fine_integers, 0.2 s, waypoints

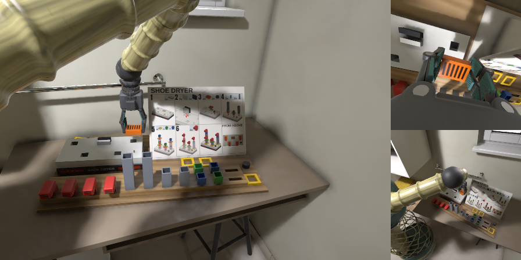R 776 -100 154, 1 0 -100, 44 -90 0, 58. Camera 72 -561 633, 83 24 -51, 32 -95 6
77639,-9992,15365,30593,7081,177,5806

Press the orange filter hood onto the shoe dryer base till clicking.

76301,-4854,15338,30575,7360,55,5000
